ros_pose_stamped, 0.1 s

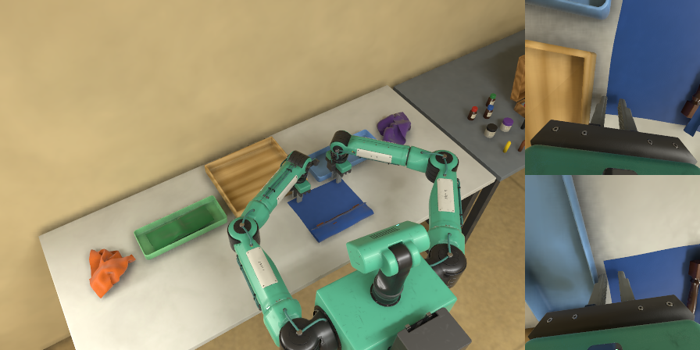R 675 -287 26, -1 -1 -100, -100 -5 1, 21. L 665 -95 26, 0 0 -100, -100 -4 0, 21. Base. Camera -326 536 1566, 58 -28 -77, -46 -89 -2
right_pose: {position: {x: 0.6745, y: -0.2870, z: 0.0256}, orientation: {x: 0.724, y: -0.690, z: 0.000, w: 0.006}}
right_gripper: {position: 0.0214}
left_pose: {position: {x: 0.6652, y: -0.0951, z: 0.0261}, orientation: {x: 0.722, y: -0.691, z: -0.001, w: 0.001}}
left_gripper: {position: 0.0213}
base: {forward: 0.0000, left: 0.0000, turn_left: 0.000}

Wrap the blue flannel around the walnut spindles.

right_pose: {position: {x: 0.6741, y: -0.2865, z: 0.0132}, orientation: {x: 0.724, y: -0.690, z: 0.004, w: 0.002}}
left_pose: {position: {x: 0.6658, y: -0.0955, z: 0.0129}, orientation: {x: 0.726, y: -0.688, z: -0.002, w: 0.000}}
base: {forward: 0.0001, left: -0.0001, turn_left: 0.000}
